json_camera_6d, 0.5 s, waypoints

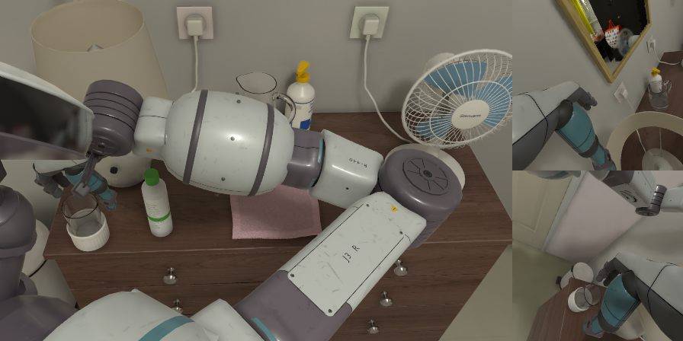R -312 44 828, 3 58 82, -95 -25 21, 86, tips 21 5 153, 30 111 155, 6 111 154. L -322 -392 886, -3 70 72, -48 62 -62, 119, tips 22 14 152, 30 -130 154, 6 -130 154. Camera 818, 3 -70 -72
{"right": {"position": [-0.312, 0.044, 0.828], "rotation": [-0.323, 0.779, -0.537, -0.946, -0.248, 0.209], "gripper": 0.086, "thumb": [0.021, 0.005, 0.153], "index": [0.030, 0.111, 0.155], "middle": [0.006, 0.111, 0.154]}, "left": {"position": [-0.322, -0.392, 0.886], "rotation": [0.875, 0.363, -0.321, -0.484, 0.617, -0.620], "gripper": 0.119, "thumb": [0.022, 0.014, 0.152], "index": [0.030, -0.130, 0.154], "middle": [0.006, -0.130, 0.154]}}

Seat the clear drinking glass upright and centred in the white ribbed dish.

{"done": true}
